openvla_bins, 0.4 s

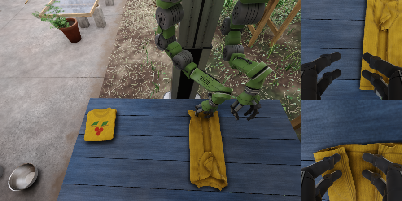R 342 91 1019, -18 52 84, 98 20 9, 40, tips 18 -28 146, 18 28 146, -18 28 146, -18 -28 146. L 488 83 810, 4 82 57, -100 -1 8, 40, tips 19 28 146, 18 -28 147, -18 -28 146, -18 28 146. Base. Camera 1750, -6 -55 -83

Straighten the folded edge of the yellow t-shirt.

139 124 120 127 139 121 81 128 128 128 128 128 128 128 128 128 128 128 128 128 128 128 128 128 128 82 128 128 128 128 128 128 128 128 128 128 128 128 128 128 128
